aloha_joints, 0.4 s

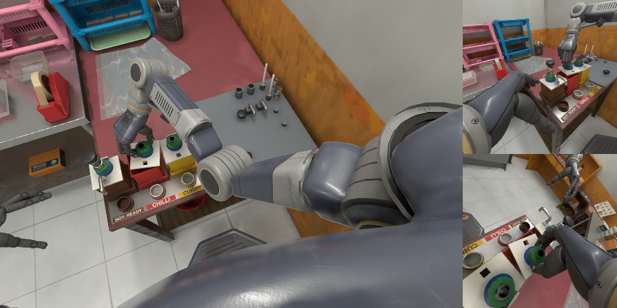R joints -37 49 26 47 18 -94 -91, 482 112 160, 0 0 -100, -36 93 0, 34, tips 15 21 124, 25 69 126, 6 70 125, -10 40 59, -21 39 54. L joints 97 23 -45 81 79 -102 -50, 350 374 191, 4 -61 -79, -92 28 -26, 96, tips 15 12 123, 21 -106 124, 4 -106 125, -13 -107 122, -28 -104 102. Torso joints 698. Base. Head -22 64. Camera 91 -20 763, 40 -16 -90, -37 -93 0
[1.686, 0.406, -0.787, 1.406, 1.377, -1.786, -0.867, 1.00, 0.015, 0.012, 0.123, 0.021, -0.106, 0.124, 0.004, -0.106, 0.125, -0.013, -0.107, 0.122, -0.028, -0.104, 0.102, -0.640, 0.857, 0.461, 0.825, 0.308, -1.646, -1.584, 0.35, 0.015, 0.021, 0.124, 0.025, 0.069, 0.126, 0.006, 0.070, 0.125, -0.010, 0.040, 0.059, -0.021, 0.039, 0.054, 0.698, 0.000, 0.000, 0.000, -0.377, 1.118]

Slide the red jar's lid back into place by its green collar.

[1.687, 0.405, -0.787, 1.407, 1.376, -1.786, -0.868, 1.00, 0.015, 0.012, 0.123, 0.021, -0.106, 0.124, 0.004, -0.106, 0.125, -0.013, -0.107, 0.122, -0.028, -0.104, 0.102, -0.641, 0.883, 0.430, 0.790, 0.338, -1.673, -1.710, 0.20, 0.017, 0.040, 0.120, 0.022, 0.059, 0.123, 0.006, 0.062, 0.123, -0.010, 0.041, 0.058, -0.021, 0.041, 0.052, 0.698, 0.000, 0.000, 0.000, -0.377, 1.118]
